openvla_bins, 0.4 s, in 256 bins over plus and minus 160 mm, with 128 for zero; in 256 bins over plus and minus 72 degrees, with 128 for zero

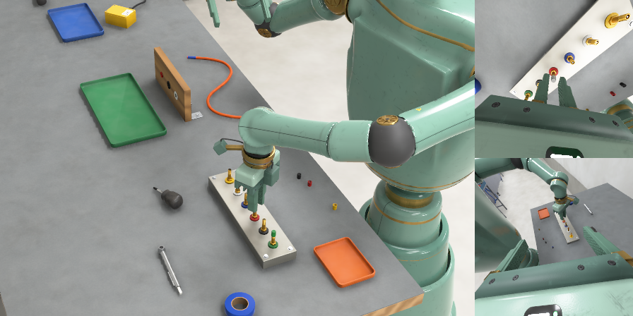R 11 -322 1822, 21 91 -35, -97 14 -22, 110. L 41 97 1733, -2 77 63, 53 -53 66, 19. Camera 1238, 1 -78 -63

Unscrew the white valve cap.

128 128 128 128 128 128 255 128 127 128 127 152 148 44
